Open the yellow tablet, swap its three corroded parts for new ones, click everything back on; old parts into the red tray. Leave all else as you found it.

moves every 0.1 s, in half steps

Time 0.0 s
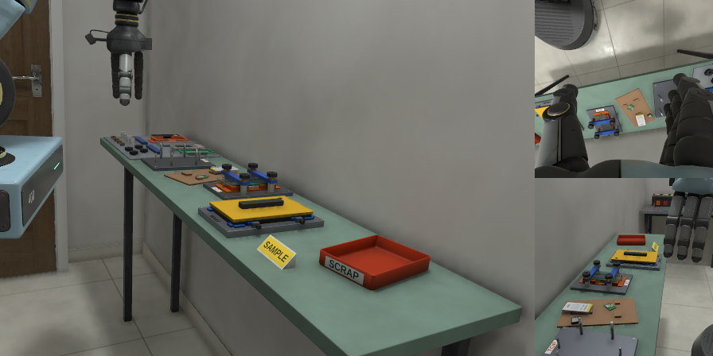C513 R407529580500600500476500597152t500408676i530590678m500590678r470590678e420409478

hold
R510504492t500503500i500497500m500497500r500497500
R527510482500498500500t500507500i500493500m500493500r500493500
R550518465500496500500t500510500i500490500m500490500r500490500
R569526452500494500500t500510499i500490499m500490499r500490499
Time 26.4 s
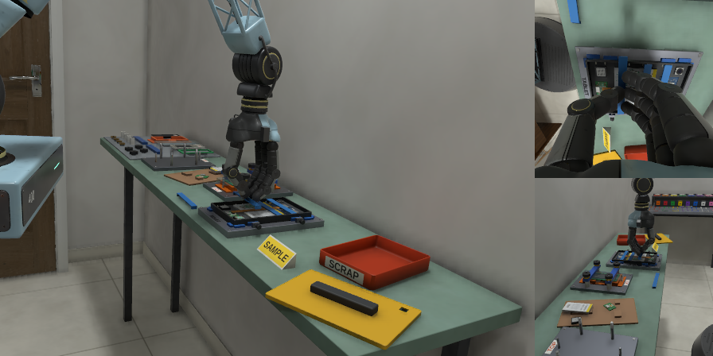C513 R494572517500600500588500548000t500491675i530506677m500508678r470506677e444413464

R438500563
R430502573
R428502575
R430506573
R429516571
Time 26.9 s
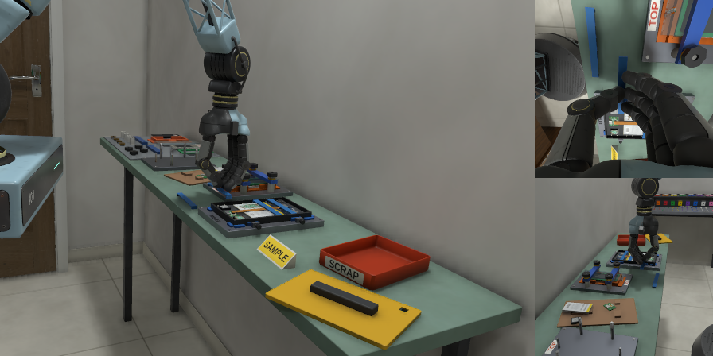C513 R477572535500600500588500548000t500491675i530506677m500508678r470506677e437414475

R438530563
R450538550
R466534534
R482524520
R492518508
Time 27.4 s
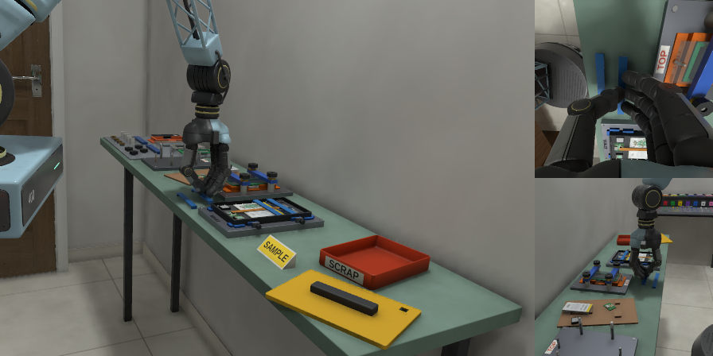C513 R465581548500600500588500548000t500491675i530506677m500508678r470506677e435419486

R497516503m500483491
R498510500t500523486i500489494m500488494r500489494
Rt500507496i500500498m500498498r500500498
R500498500t500494500i500508500m500505500r500508500
Rt500492501i500509501m500505500r500509501
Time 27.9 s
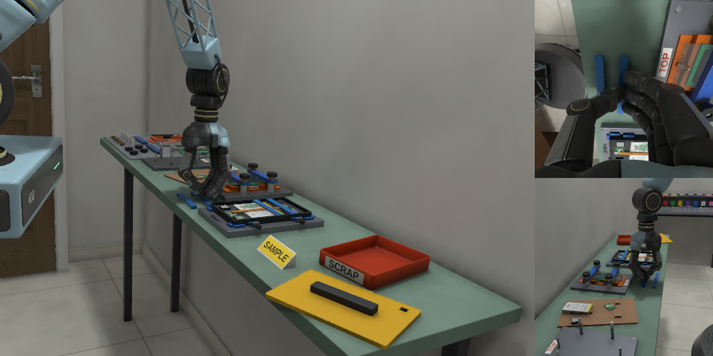C513 R465582548500600500588500548000t500489675i530509677m500512678r470509677e435420487

Ri500508502
Rt500496501i500503501
hold
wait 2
R507488494
R519474486
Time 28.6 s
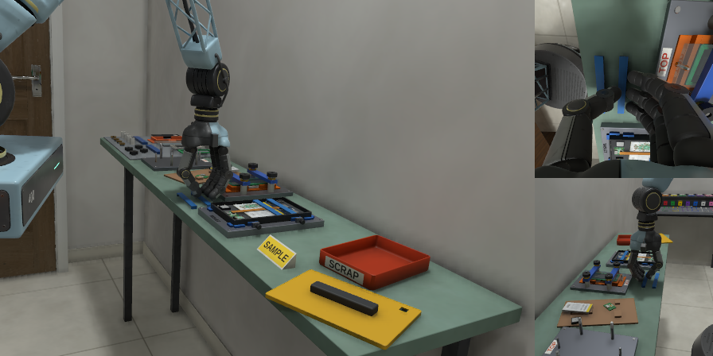C513 R465582548500600500588500548007t500484676i530514678m500514678r470515678e435419487

R547466469e516484460
R570468454e526486451
R582474445e531490452
R584478443e531494456
R588486442e534498460
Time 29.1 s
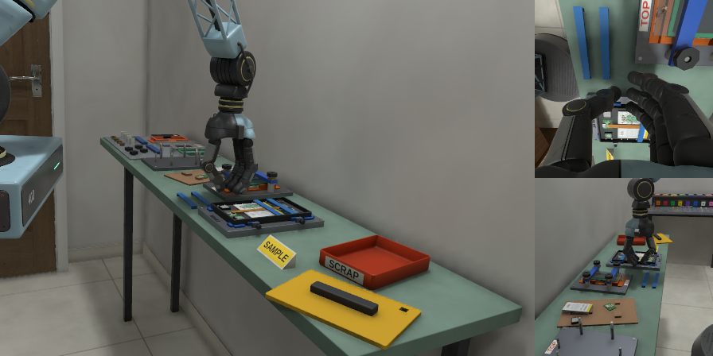C513 R480575538500600500588500548007t500484676i530514678m500514678r470515678e441416475

R589494440e537504465
R588500442e538508469
R582500445e537510471
R564502455e528508478
R545502470e519506486
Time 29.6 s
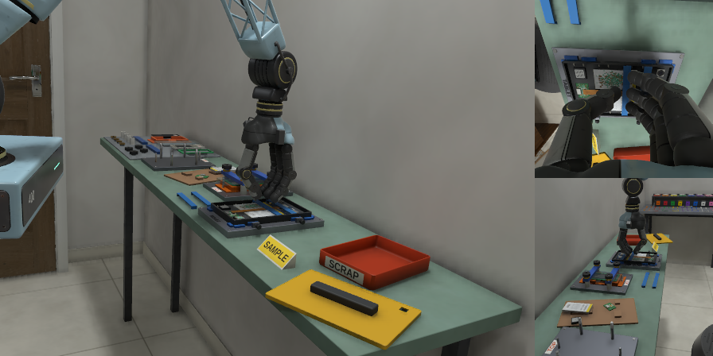C513 R504573522499600500588500548007t500484676i530514678m500514678r470515678e451418466

R521502485e509504494
Re502500500
hold
hold
hold
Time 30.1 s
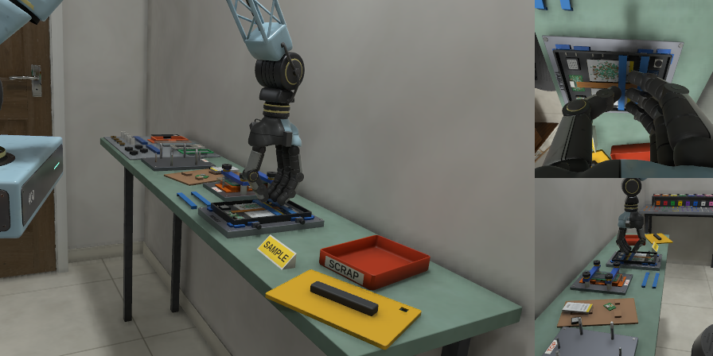C513 R507574520500600500588500548007t500484676i530514678m500514678r470515678e452418466

hold
hold
R500508500
R500514500500498500500
R500516500
R500514500
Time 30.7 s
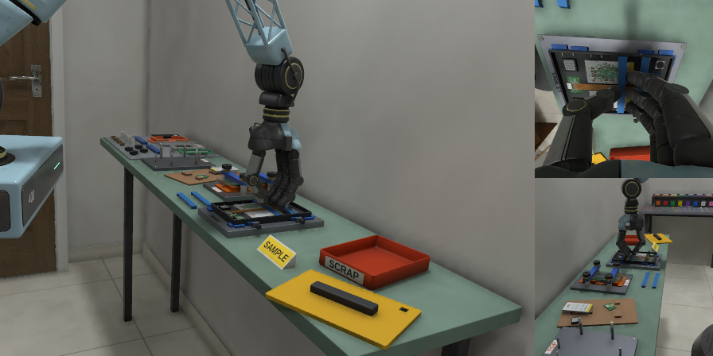C513 R507576520500600500587500549007t500484676i530514678m500514678r470515678e453419467

hold
hold
Rt500502500i500498500m500499500r500499500
Rt500505500i500495500m500496500r500495500
Ri500495500
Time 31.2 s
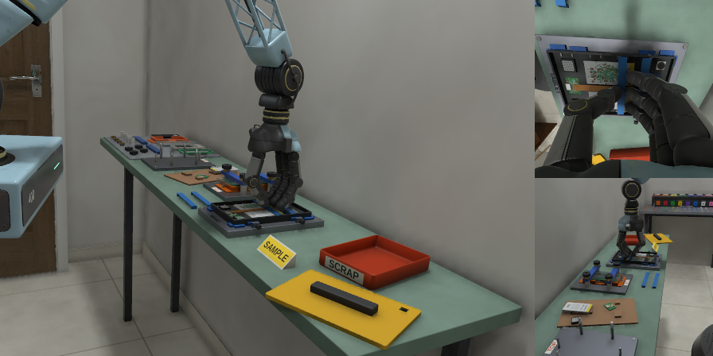C513 R507577520500600500587500549004t500485676i530513678m500513678r470513678e454420467

Rt500505500i500495500m500496500r500495500
Rt500504500i500496500m500495500r500495500
Rt500504498i500498499m500498499r500498499
Rt500515493i500492497m500492497r500493497
R500502500t500519491i500490496m500489496r500491496
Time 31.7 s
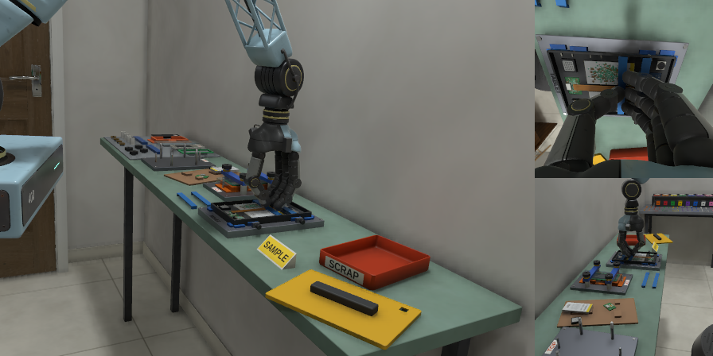C513 R507577520500600500587500549000t500490675i530506677m500510678r470506677e454420467

Rt500513494i500495498m500492497r500495498
R500500500t500523488i500489495m500487495r500490496
Rt500532480i500483492m500481491r500484493
Rr500484492
R500498500
R500494500
R500490500
R500484500
R500484498
R500486500
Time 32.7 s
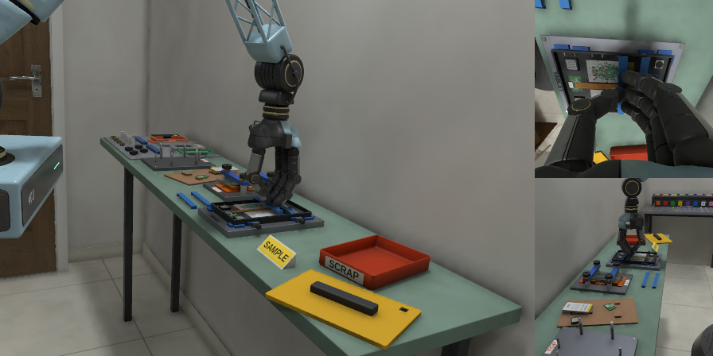C513 R506574520500600500587500549000t500491675i530506678m500508678r470506677e452419466

R500484500
R500486500
hold
hold
hold
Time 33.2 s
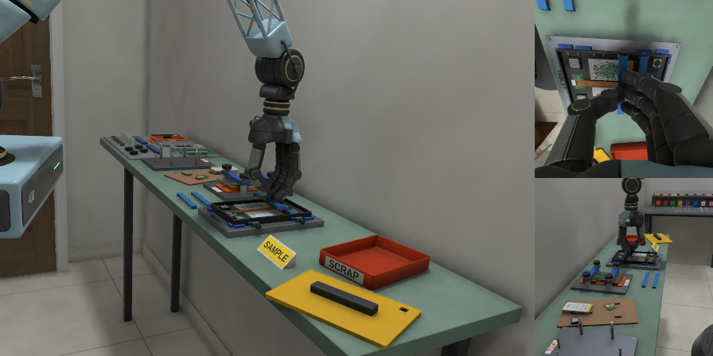C513 R507572520500600500587500549000t500491675i530506678m500508678r470506677e451417465

R509498484
R519496465
R534498439
R544500421
R550500411
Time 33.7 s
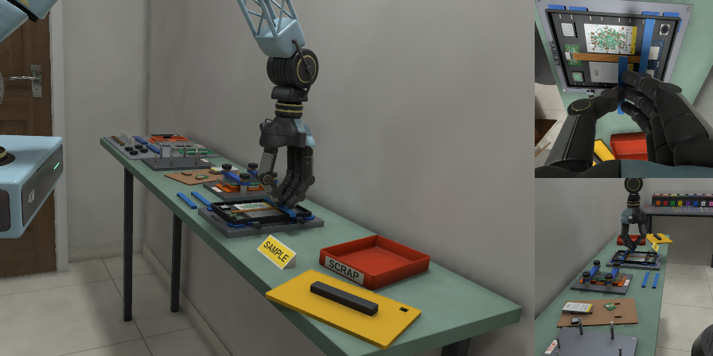C513 R513572508500600500587500549000t500491675i530506678m500508678r470506677e453417459

R552500409
R551512413
R546526422
R531540446498500498500
R516544470
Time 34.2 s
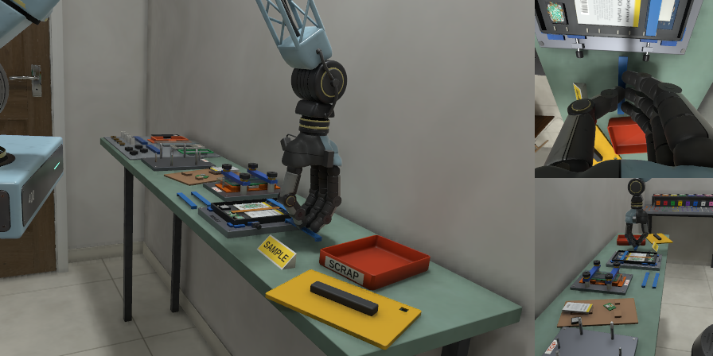C513 R525578487500600500587500549000t500491675i530506678m500508678r470506677e461419450

R504538491
R502524498i500484491m500482491
R500510500t500524486i500489494m500488494r500490495
R500502500t500507496i500500498m500498498r500501499
Rt500494500i500508500m500505500r500508501
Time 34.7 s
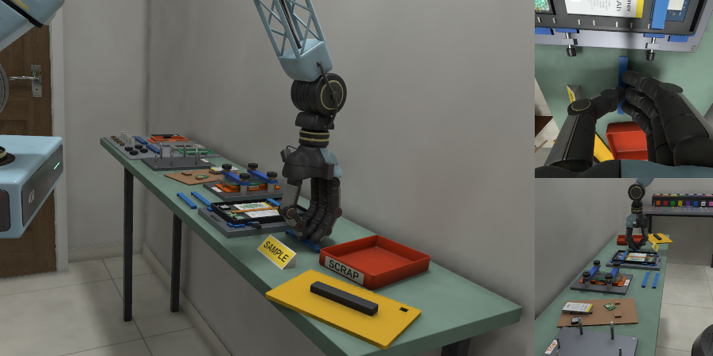C513 R525582486500600499587500549000t500491675i530507677m500510678r470507677e464422451

Rt500492501i500509501m500505500r500509501
hold
hold
Ri500501500r500501500
hold
hold
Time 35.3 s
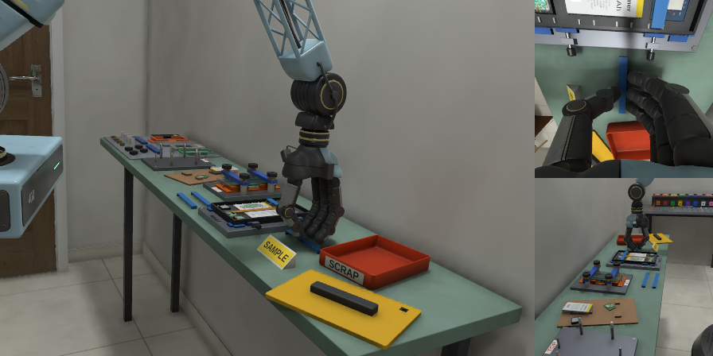C513 R525582486500600499587500549007t500483676i530515678m500514678r470515678e464422451

R499480504
R495460515
R487454544
R479462572
R473480594
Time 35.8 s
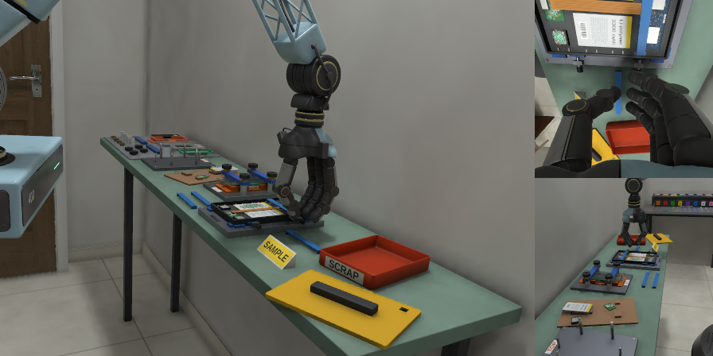C513 R522574497500600499587500549007t500483676i530515678m500514678r470515678e459418454

R469492603
R468500607
R469502603
R477502583502500500500
R484502557
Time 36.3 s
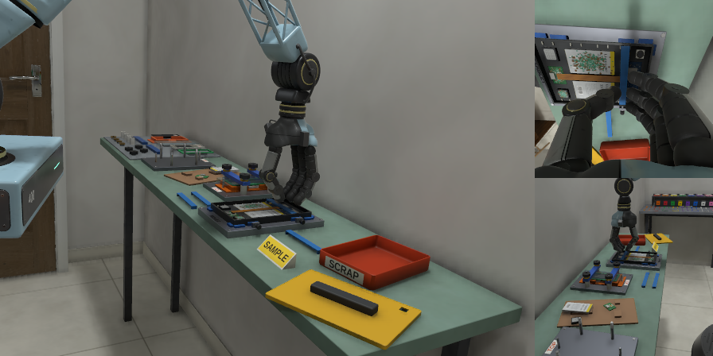C513 R516573522501600499587500549007t500483676i530515678m500514678r470515678e456421467

R491502526
hold
hold
hold
hold
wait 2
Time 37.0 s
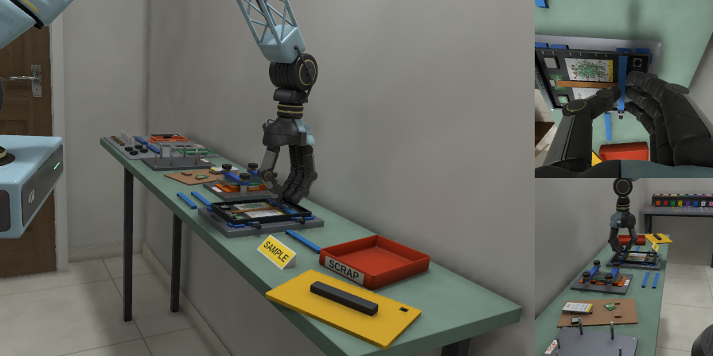C513 R515574524500600500587500549007t500483676i530515678m500514678r470515678e456422469

R500508500
R500514500
R500516500
R500512500
R500508500
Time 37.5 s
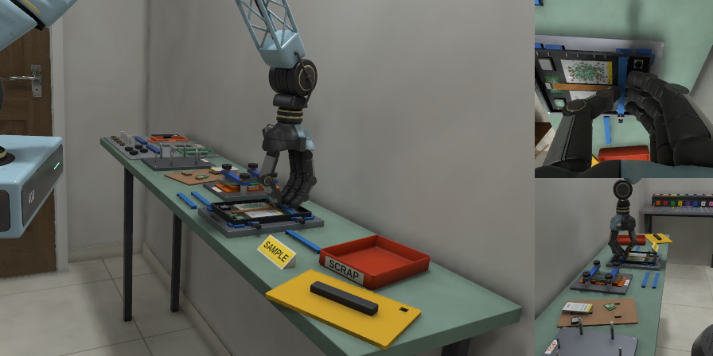C513 R515577524500600500587500549007t500483676i530515678m500514678r470515678e457424470

hold
hold
Rt500502500i500499500m500499500r500498500
Rt500505500i500495500m500495500r500495500
Rt500505500
Rt500505500i500495500m500495500r500495500
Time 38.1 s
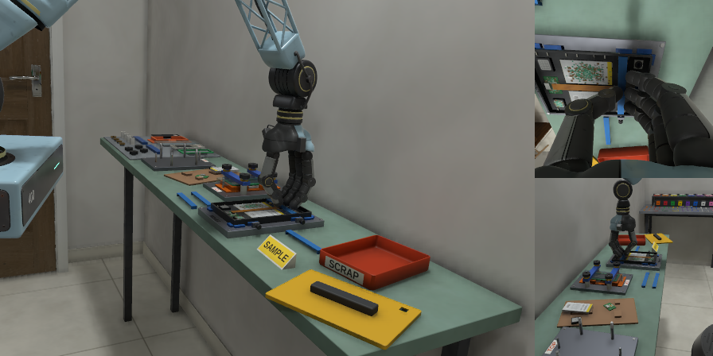C513 R515577524500600500587500549000t500487676i530510678m500510678r470511678e457424470

Rt500503500i500499500m500499500r500498500
R500500500t500509496i500496498m500496498r500496498
Rt500520490i500490496m500489496r500490496
Rt500530482i500484493m500483492r500484493
Rt500525486i500489495m500485494r500488495
Rt500531480i500485492m500482491r500485492
hold
R500498500
Ri500485493
R500494500
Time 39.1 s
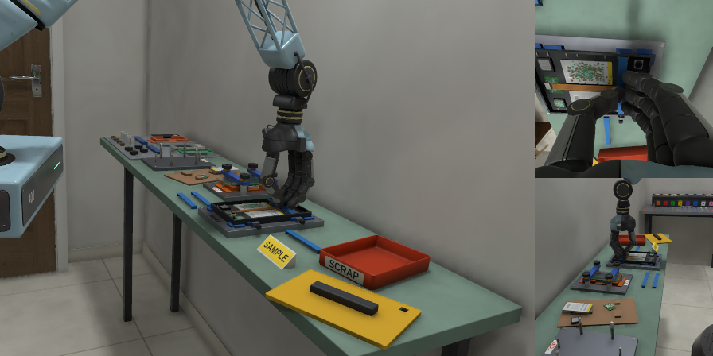C513 R515577524500600500587500549000t500491675i530506677m500508677r470506677e457424470

R500488500
R500484500
R500486500
R500484500r500493497
R500482500t500528482r500499501
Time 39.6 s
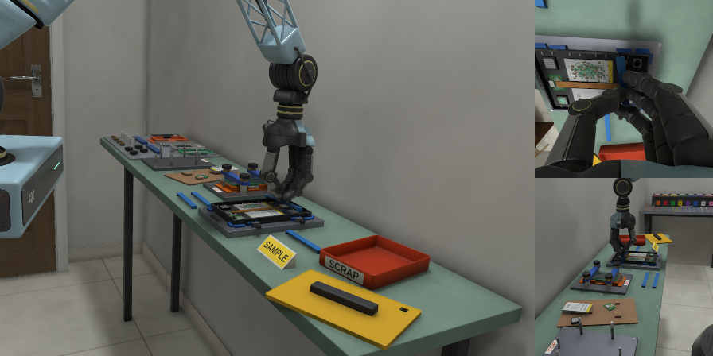C513 R515574524501600500587500549000t500493674i530506677m500511678r470492670e456422469

R500488498
hold
R500500500
Rr500500499
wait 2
R500506500t500525484i500486493m500481492r500502501
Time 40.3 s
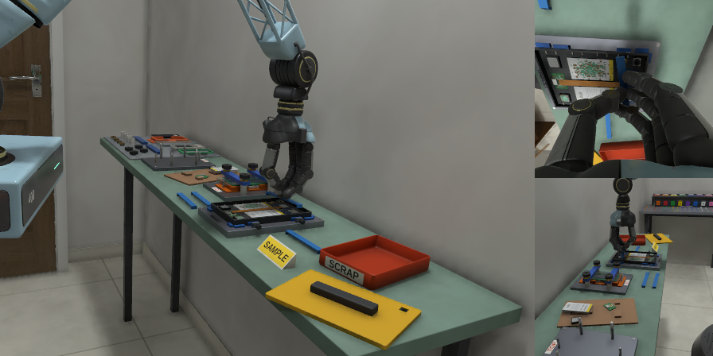C513 R515572524500600500587500549000t500494674i530506677m500511678r470492670e455421468

R500512500t500512493i500495497m500490496r500510505
Rt500496500i500505500m500500499r500519507
Rt500490502i500508501m500503500r500519507
Ri500509502m500503500r500513504
Ri500505501
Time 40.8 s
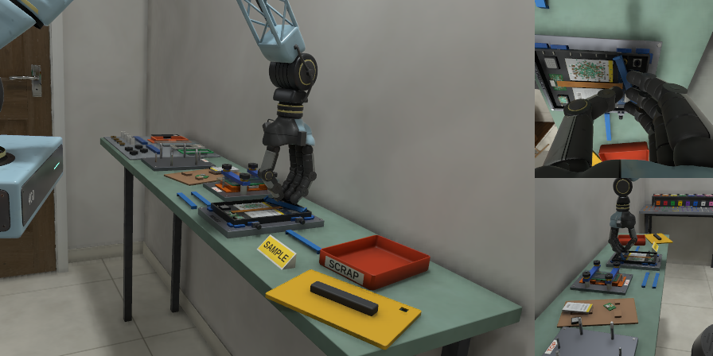C513 R515574524500600500587500549003t500486675i530513678m500513678r470512678e456422469

hold
hold
hold
R502498500500492502500
R504498501500484502500
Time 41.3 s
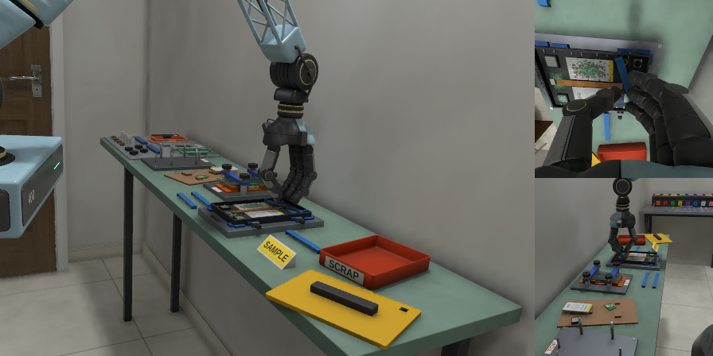C513 R515574525500600500586500551007t500484676i530515678m500514678r470514678e456422469

R507498503502476502500
R507498505503472503500e522508479
R509498504503470503500
R509500502501472504500
R507502503501476504500
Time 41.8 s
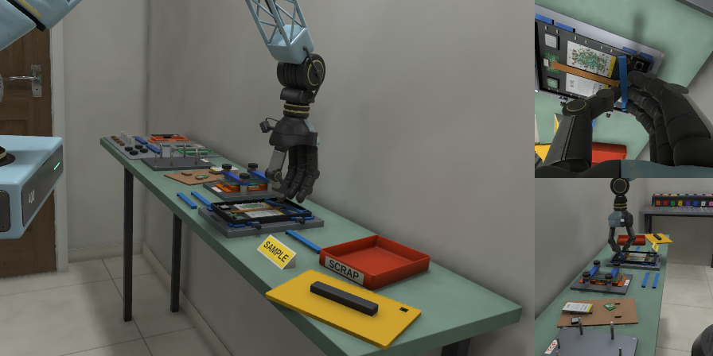C513 R517573526497600501570502572007t500484676i530515678m500514678r470514678e461424464

R505504505502480502500
hold
R500500500500496500500
hold
hold
hold
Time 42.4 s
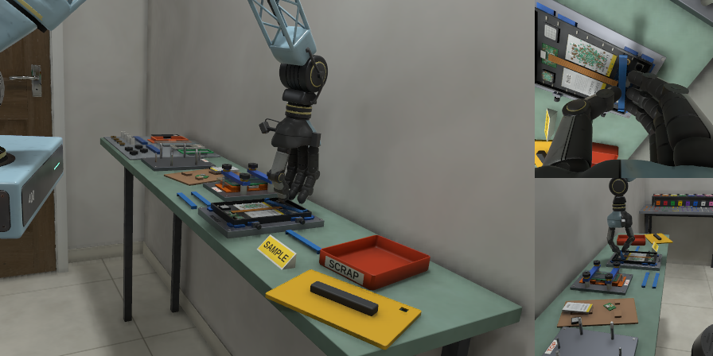C513 R518574526496600501564501577007t500484676i530515678m500514678r470514678e463425464

hold
hold
R498508500499500496500
R496516501499498494500
R497520503497498495500
R500516500
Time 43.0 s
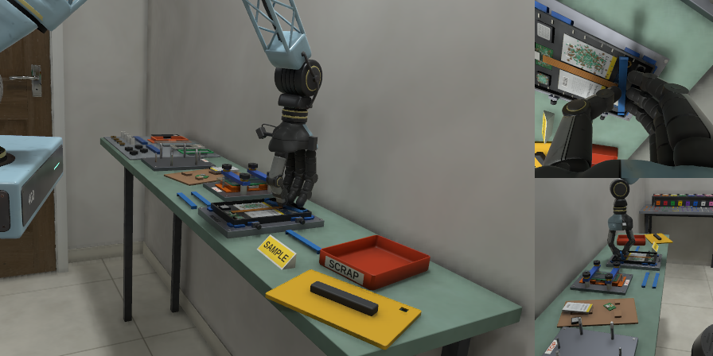C513 R517576526499600500564500577007t500484676i530515678m500514678r470514678e462426466

R500508500
hold
Rr500503501
Rt500501500i500498500m500498500r500500501
Rt500505500i500494500m500495500r500497501
hold
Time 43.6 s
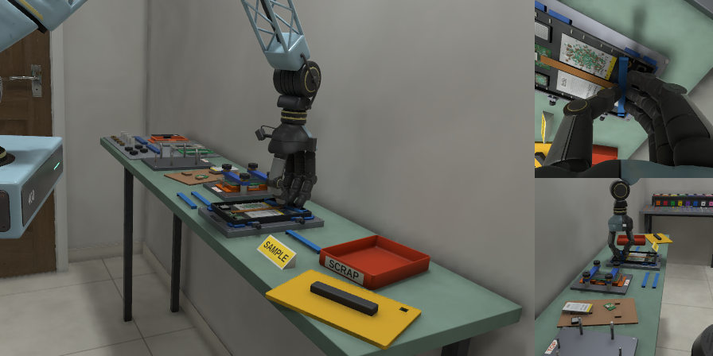C513 R517577526500600500564500577002t500486676i530511678m500511678r470511678e462426467

Rt500505500i500494499m500495500r500496500
Rt500502500i500499500m500499500r500499500
Rt500508496i500495498m500496498r500495498
Rt500520490i500489495m500489495r500490495
Rt500523487i500487494m500487494r500488494
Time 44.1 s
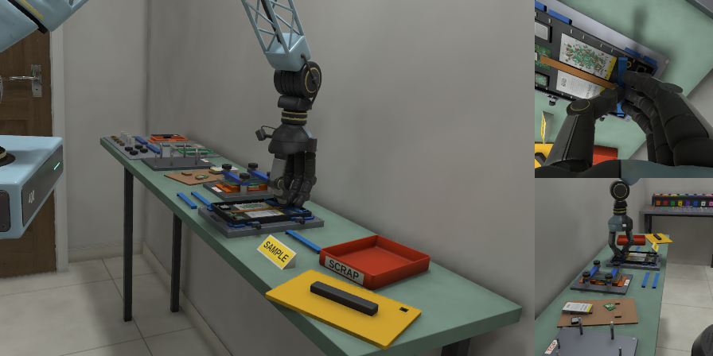C513 R517578526499600500564501577000t500490675i530506677m500509678r470506677e462426467

Rt500523487m500486494r500489495
R500498500t500531481i500484492m500482492r500484493
R500496500
R500490500r500484492
R500486500
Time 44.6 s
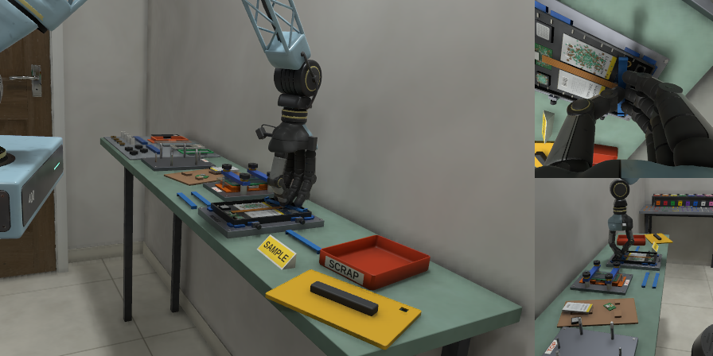C513 R517576526499600500564501577000t500491675i530506677m500508678r470506677e462426466

R500482500
R500484500
R500490500
hold
hold
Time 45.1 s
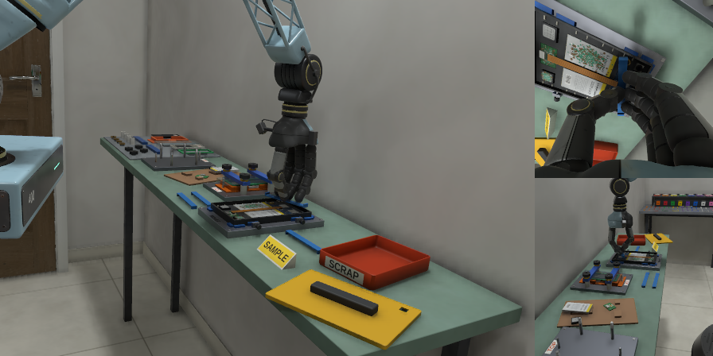C513 R517574526500600500564500577000t500491675i530506677m500508678r470506677e461424465

R513494505500508500500
R528488514500516500500
R542490524500524500500
R551498528500532500500
R558510530500534500500
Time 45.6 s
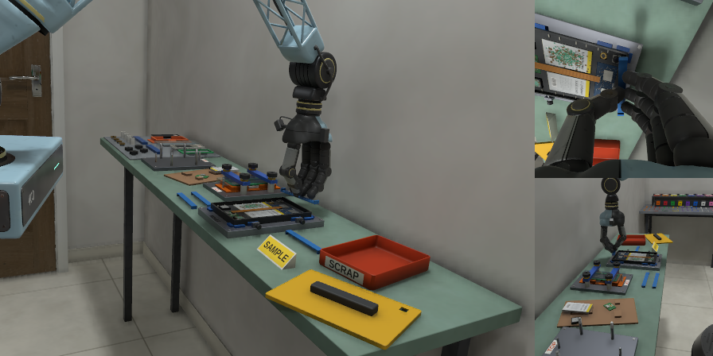C513 R525572531499600500576501565000t500491675i530506677m500508678r470506677e463428469

R554522531500528498500
R546538525502522498500
R533546519502518498500
R520540508500512498500
R507526503t500530481
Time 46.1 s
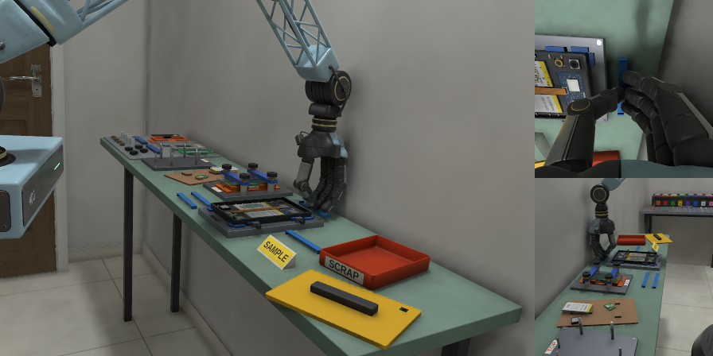C513 R536581536499600499587501549000t500491675i530506677m500508678r470506677e470439477

R500510500t500522487i500489494m500488494r500490494
Rt500506496i500500498m500498498r500500498
Rt500494501i500508501m500505500r500508501
Rt500493501i500509501m500505500r500509501
Rt500493502i500508502r500508502
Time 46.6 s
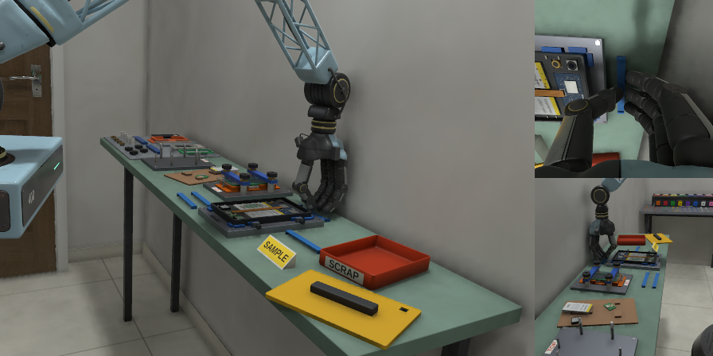C513 R536583536500600500587500549003t500486675i530513678m500513677r470513678e470439477

Ri500503501r500503501
hold
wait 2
R495490497
R486480491
R465472479
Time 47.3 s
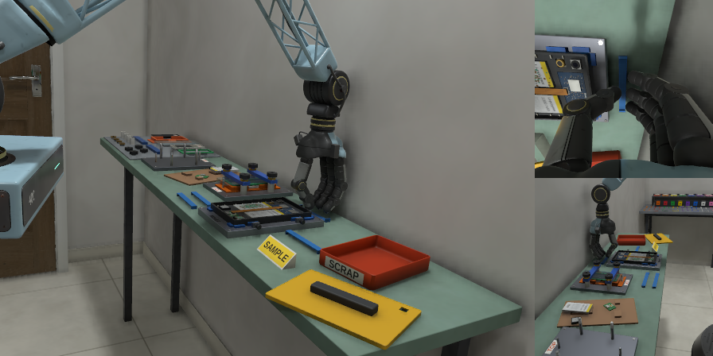C513 R535581536500600500587500549007t500484676i530515678m500514678r470515678e469437476

R444472469
R437470463
R437470465
R451478472500500502500
R468486483
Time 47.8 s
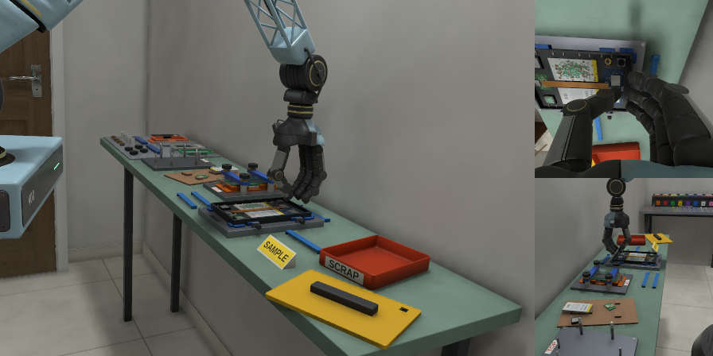C513 R521574528501600500587499549006t500484676i530515678m500514678r470515678e458425470

R486494491
hold
R500498500
hold
hold
Rt500496502i500506502m500504502r500505502
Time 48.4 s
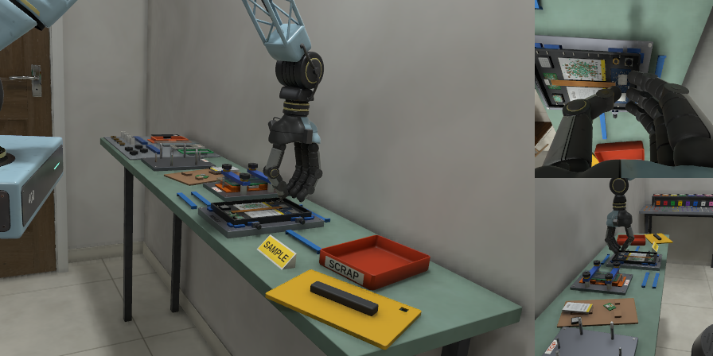C513 R518572526500600500587500549007t500484676i530515678m500514678r470515678e457423469

Rt500478507i500530507m500522507r500530507
Rt500451507i500561503m500549506r500561503
Rt500439501i500583488m500564499r500584488
Rt500446494i500569480m500553493r500569480
Ri500540482r500541481
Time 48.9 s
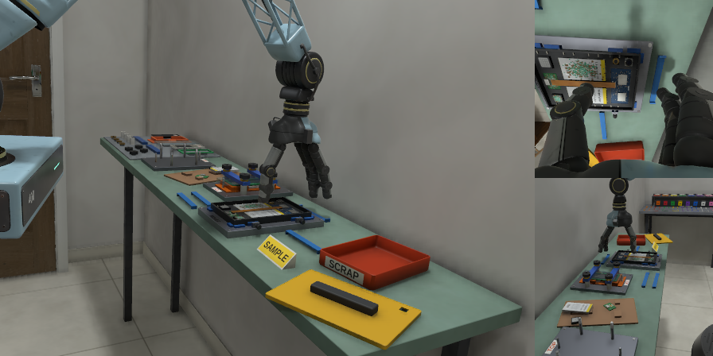C513 R518573526500600500587500549129t500426682i530599675m500578682r470600675e457423469

Rt500481494i500518489m500512496r500519488
Ri500514489r500514489
Rt500495498i500511491r500510492
R498500498t500502499m500496500
R493500497t500506499i500504496m500493500
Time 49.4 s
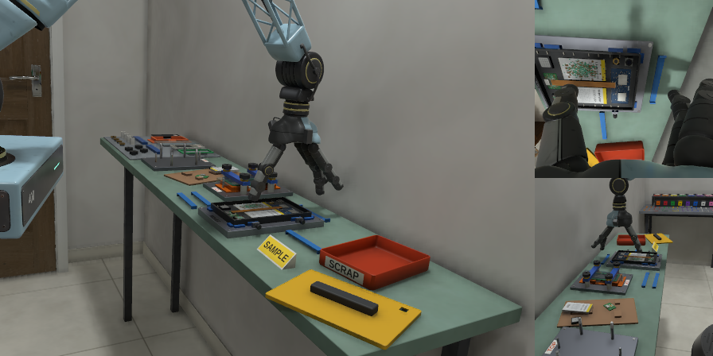C513 R518573526500600500587500549152t500409676i530623659m500589678r470622659e457423469

R487500497t500509500m500490500
R481500498500498500500t500510500m500490500
R474500495t500510500m500490500
R466502495500498500500t500508499m500490499
R462502494500498500500t500506499m500490499
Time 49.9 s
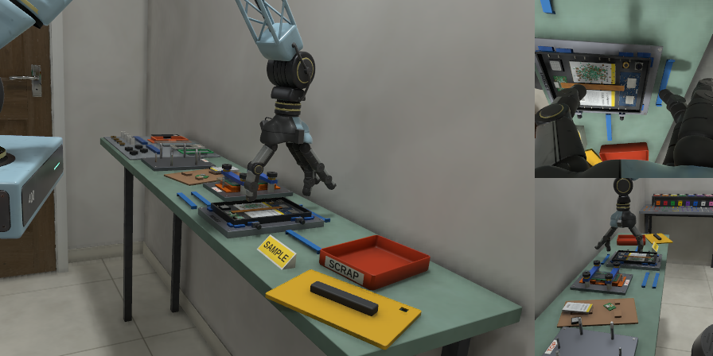C513 R512573525500600500587500550125t500423676i530621661m500572678r470624658e454421469

R456502493t500506500m500490500
R458500493500498500500t500507500m500490500
R459500492500496500500t500508500m500489501
R464502494t500509499m500489500
R471500496t500509500m500489500
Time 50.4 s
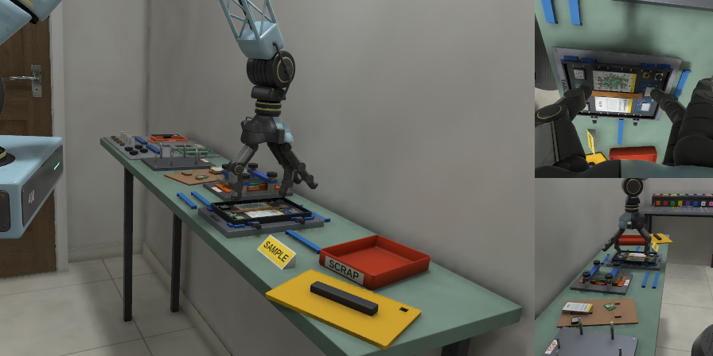C513 R501573524500600500586499552099t500433676i530620661m500556678r470624658e449417468

R479500496t500509500m500495500
R485500497t500509500m500495500
R491502498t500509500m500496500
R496500499500498500500t500509500
Rt500498500m500499500
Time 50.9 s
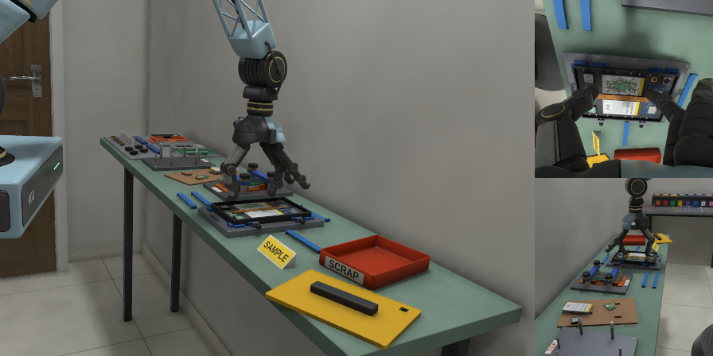C513 R498573523500600500585500552078t500446676i530620661m500547678r470624658e447416468

Rt500507500i500503498m500485498r500499500
Rt500501500i500504496m500499500r500501499
Rt500504500m500503500
Rt500503500
Rr500504496
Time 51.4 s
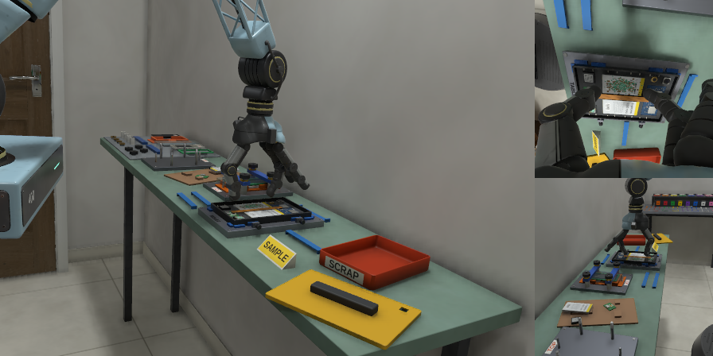C513 R498573523500600500585500553073t500449676i530624657m500545678r470622659e447416468

hold
hold
R500510500r500504496
R500522500
R500524500
R500520498
